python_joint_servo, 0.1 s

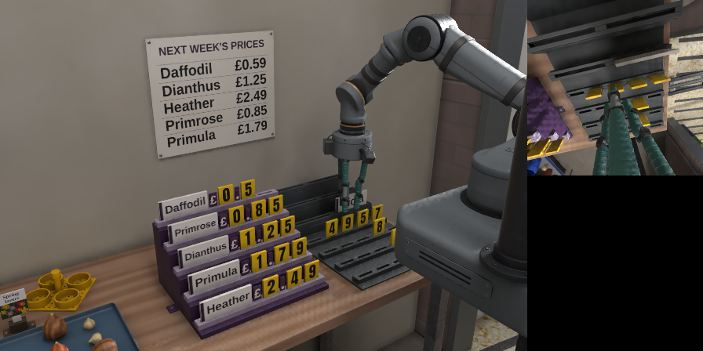R joints 77 -88 55 81 -13 51 -33, 531 -66 93, 0 1 -100, 50 -86 -1, 30. Torso joints 823. Base. Camera -351 717 623, 80 -48 -36, -52 -86 -2
arm.servo_j([1.337, -1.529, 0.958, 1.411, -0.220, 0.896, -0.585])
arm.gripper.move(0.030)
torso.move(0.823)
base.move(0.000, 0.000, 0.000)

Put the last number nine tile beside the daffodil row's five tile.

arm.servo_j([1.344, -1.534, 0.975, 1.415, -0.226, 0.869, -0.568])
